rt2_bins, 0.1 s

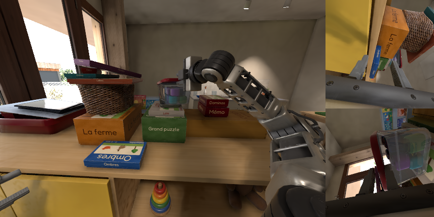R 426 -440 290, 91 -39 -14, -12 7 -99, 23. L 543 81 15, 31 -95 0, 0 0 100, 53. Camera 110 -62 294, 72 -64 -27, -66 -75 0

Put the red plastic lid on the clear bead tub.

0 128 128 128 128 128 128 190 128 128 128 128 128 128 131
